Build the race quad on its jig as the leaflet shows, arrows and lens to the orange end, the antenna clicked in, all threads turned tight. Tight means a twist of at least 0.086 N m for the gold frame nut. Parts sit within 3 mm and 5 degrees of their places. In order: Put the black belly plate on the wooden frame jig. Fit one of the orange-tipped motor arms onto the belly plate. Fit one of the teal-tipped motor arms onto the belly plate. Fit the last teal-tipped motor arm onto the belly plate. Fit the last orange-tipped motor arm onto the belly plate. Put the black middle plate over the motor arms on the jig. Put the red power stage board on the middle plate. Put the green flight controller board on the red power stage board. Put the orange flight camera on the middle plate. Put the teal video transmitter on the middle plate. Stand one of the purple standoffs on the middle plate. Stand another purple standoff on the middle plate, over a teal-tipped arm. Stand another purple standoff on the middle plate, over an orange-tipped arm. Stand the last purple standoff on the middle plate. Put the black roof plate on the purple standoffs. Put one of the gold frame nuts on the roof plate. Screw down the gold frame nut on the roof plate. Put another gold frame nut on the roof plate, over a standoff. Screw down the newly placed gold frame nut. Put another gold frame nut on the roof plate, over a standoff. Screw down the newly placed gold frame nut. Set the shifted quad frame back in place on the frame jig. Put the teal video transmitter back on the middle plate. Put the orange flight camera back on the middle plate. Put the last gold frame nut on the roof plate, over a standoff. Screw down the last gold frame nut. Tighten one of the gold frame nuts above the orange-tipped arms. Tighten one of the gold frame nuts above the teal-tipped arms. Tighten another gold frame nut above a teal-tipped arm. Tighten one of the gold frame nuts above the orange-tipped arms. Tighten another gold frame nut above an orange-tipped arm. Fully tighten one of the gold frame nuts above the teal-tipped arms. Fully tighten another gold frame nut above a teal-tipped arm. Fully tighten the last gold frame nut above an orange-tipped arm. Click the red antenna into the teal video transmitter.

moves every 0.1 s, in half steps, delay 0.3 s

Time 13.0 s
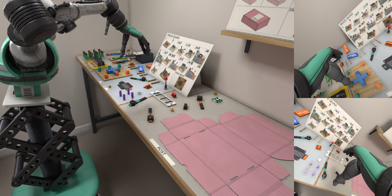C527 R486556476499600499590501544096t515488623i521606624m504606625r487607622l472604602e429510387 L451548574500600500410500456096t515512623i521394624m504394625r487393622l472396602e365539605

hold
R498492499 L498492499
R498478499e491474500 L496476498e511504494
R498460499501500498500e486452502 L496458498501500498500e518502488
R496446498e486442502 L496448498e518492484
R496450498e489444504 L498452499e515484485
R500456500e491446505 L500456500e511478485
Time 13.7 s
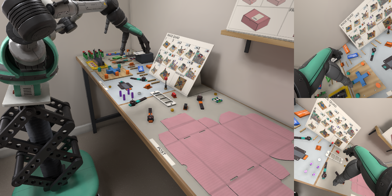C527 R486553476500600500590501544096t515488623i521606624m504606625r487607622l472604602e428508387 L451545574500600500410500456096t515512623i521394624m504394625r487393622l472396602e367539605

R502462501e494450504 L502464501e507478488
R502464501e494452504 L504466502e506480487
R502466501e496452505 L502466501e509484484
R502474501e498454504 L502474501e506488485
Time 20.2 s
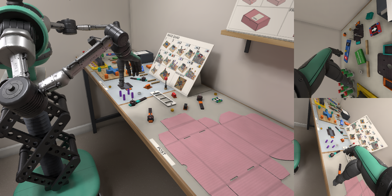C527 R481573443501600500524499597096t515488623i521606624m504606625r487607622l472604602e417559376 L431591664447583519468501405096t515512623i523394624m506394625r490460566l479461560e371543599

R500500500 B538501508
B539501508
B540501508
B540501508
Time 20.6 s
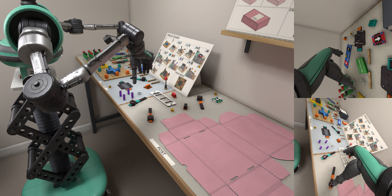C527 R494573452500600500522500598096t515488623i521606624m504606625r487607622l472604602e430559383 L440591672446583518469500405096t515512623i523394624m506394625r490460566l479461560e381543605

B538501507
B535501507
B532501506
B527501506
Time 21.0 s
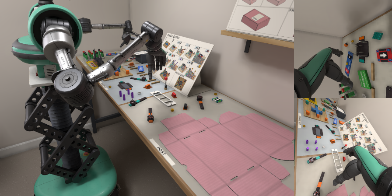C527 R510574463500600500520500598096t515488623i521606624m504606625r487607622l472604602e448559393 L451591682446583516472500404096t515512623i523394624m506394625r490460566l479461560e393543613

B521501504
B515501503
B509500502
hold
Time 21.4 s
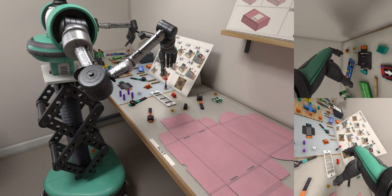C527 R523574473500600500518500598096t515488623i521606624m504606625r487607622l472604602e461559401 L459591690445582515474500404096t515512623i523394624m506394625r490460566l479461560e403543621

hold
hold
hold
hold
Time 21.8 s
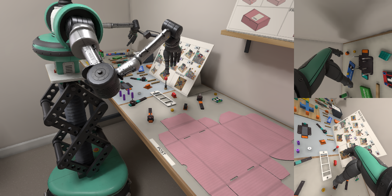C527 R526574476500600500517500599096t515488623i521606624m504606625r487607622l472604602e466559404 L462591693445582515474500403096t515512623i523394624m506394625r490460566l479461560e406543623

L502510501
L500522500
L498540496
L498556496
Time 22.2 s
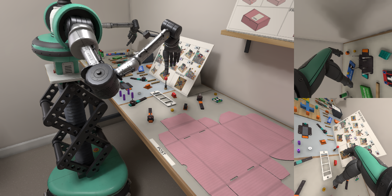C527 R526573476500600500517500599096t515488623i521606624m504606625r487607622l472604602e466559404 L461591693446583515474500403096t515512623i523394624m506394625r490460566l479461560e406543623

L498560499500502500500
L498554499
L498544499
L500534500
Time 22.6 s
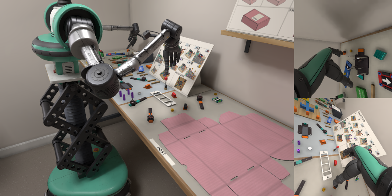C527 R526573476500600500517500599096t515488623i521606624m504606625r487607622l472604602e466559404 L461599692445583515474500403096t515512623i523394624m506394625r490460566l479461560e406546622

L500526500
L501520498500500500500
L498512499
hold
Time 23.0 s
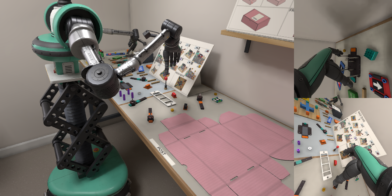C527 R526573476500600500517500599096t515488623i521606624m504606625r487607622l472604602e466559404 L461609692445582515473500404096t515512623i523394624m506394625r490460566l479461560e408550620

hold
L500498500
hold
hold
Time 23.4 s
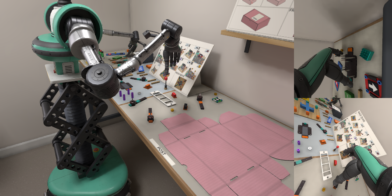C527 R526573476500600500517500599096t515488623i521606624m504606625r487607622l472604602e466559404 L461612692445582515473500404096t515512623i523394624m506394625r490460566l479461560e409551619

Lt500495501i500508501m500505500
hold
Lt500496501i501507500m500505500
Lt500494500i501505500m500505500
Lt500494500i500506500m500505500
Lt500499500i500501500m500505500
Lt500501500m500505500
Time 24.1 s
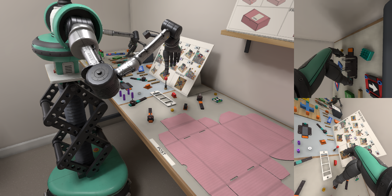C527 R526573476500600500517500599096t515488623i521606624m504606625r487607622l472604602e466559404 L461612692445582515473500404092t515507624i523403625m506399625r490460566l479461560e409551619

Lm500505500
Lm500505500
Lm500505500
Lm501505500
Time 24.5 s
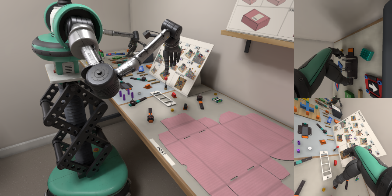C527 R526573476500600500517500599096t515488623i521606624m504606625r487607622l472604602e466559404 L461612692445582515473500404087t515506624i524404625m506405625r490460566l479461560e409551619

Lm501505500
Lm500505500
Lm500505500
Lm500505500
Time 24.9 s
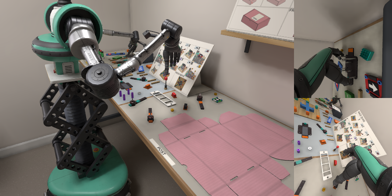C527 R526573476500600500517500599096t515488623i521606624m504606625r487607622l472604602e466559404 L461612692445582515473500404084t515507624i524404625m506412625r490460566l479461560e409551619

Lm500505500
Lm500505500
Lt500493502i500504501m500501500
Lt500487502i499506501m500502499r500500498l500500498
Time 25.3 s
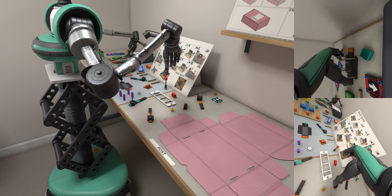C527 R526573476500600500517500599096t515488623i521606624m504606625r487607622l472604602e466559404 L461612692445582515473500404081t515507624i524404625m506418625r490460566l479461560e409551619

Lt500481502i499508501m500504499r500500497
Li499509501m500506499r500500497l501500497
Lt500485501i499510501r500500497
Li499511501r500500497l501499497
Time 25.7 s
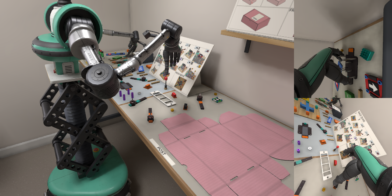C527 R526573476500600500517500599096t515488623i521606624m504606625r487607622l472604602e466559404 L461612692445582515473500404077t515504625i524405625m506420625r490460565l479461559e409551619

Lr500500497
Lr500500497l500500498
L500494500r500499497l500500498
L500486500
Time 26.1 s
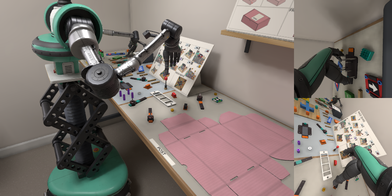C527 R526573476500600500517500599096t515488623i521606624m504606625r487607622l472604602e466559404 L461612692445582515473500404075t515503624i524405625m506421625r490460561l479461556e409551619

L498468496500504500500t501485502r500499498l500499498
L493450489499510497500
L487444474497520494500m499500500r500499499
L478452458495532488500i499512501m500499500r500499499l500499499e390478538
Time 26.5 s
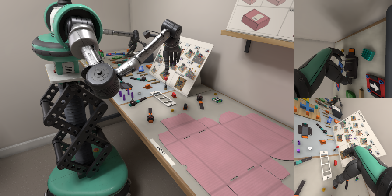C527 R526574476500600500517500599096t515488623i521606624m504606625r487607622l472604602e466559404 L461610692445582515473500404074t515503624i524405625m506423625r490459558l479460553e409551619

L472460445492540486500
L468464435490548485500
L468464431488552484500t502487501m500501500r499499499l500499499
L467464428486554485500
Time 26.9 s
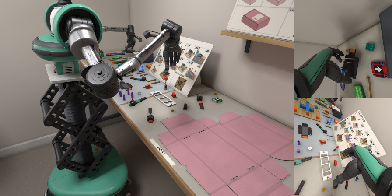C527 R526574476500600500517500599096t515488623i521606624m504606625r487607622l472604602e466559404 L458600686454586523456501410073t515502625i524404625m506423624r490458557l478459552e392547626

L467464428485554487500
L467464428482554487500
L468466431481554489500
L470466432480554491500
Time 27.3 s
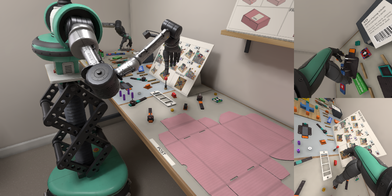C527 R526573476500600500517500599096t515488623i521606624m504606625r487607622l472604602e466559404 L452593671474592529425500433073t515502625i524404625m506424624r490458556l478458551e366539628

L470466432479554492500
L469464434478554494500
L471464435479556497500
L472464436479556497500
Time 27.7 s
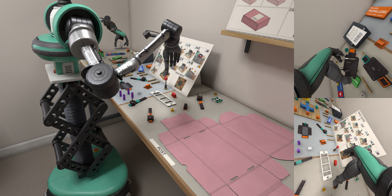C527 R526573476500600500517500599096t515488623i521606624m504606625r487607622l472604602e466559404 L446586656491597524405500467073t515502625i524404625m506424624r489458556l478458551e347527624

L474466437479554500500e478494485
L476468442481548501500
L481472452483540502500
L487480467487528502500
